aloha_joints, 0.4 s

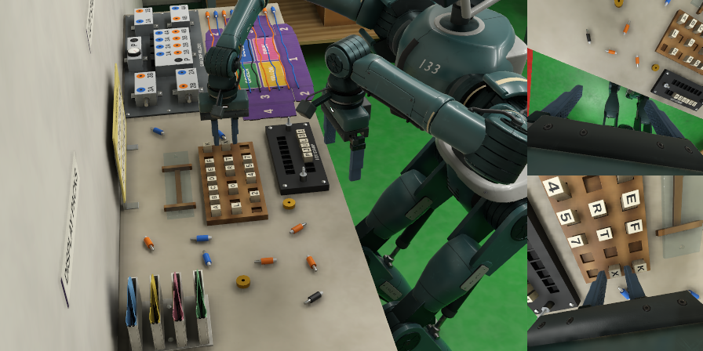R joints 110 38 -120 96 -76 72 -28, 487 -198 44, 0 -1 -100, 98 -18 0, 32. L joints 129 49 -101 115 -59 97 -115, 361 188 239, 0 0 -100, 0 -100 0, 110. Torso joints 288. Base. Camera 830 1209 1083, -23 -75 -62, -95 31 -2
[2.259, 0.854, -1.754, 2.001, -1.023, 1.696, -2.000, 1.00, 1.924, 0.670, -2.097, 1.678, -1.324, 1.257, -0.494, 0.29, 0.288, 0.000, 0.000, 0.000]

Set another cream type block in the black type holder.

[2.259, 0.854, -1.754, 2.001, -1.023, 1.697, -2.000, 1.00, 1.907, 0.669, -2.102, 1.682, -1.343, 1.235, -0.487, 0.29, 0.288, 0.000, 0.000, 0.000]
